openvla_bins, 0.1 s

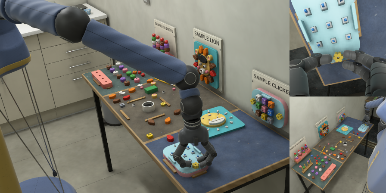R 193 261 1440, 11 89 45, 99 -14 4, 25, tips 0 -25 159, 15 22 159, -15 23 161. Base. Camera 1735, -11 -89 -45

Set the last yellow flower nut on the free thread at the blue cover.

128 122 125 128 128 128 42 128 128 128 128 128 128 128 128 128 128 128 128
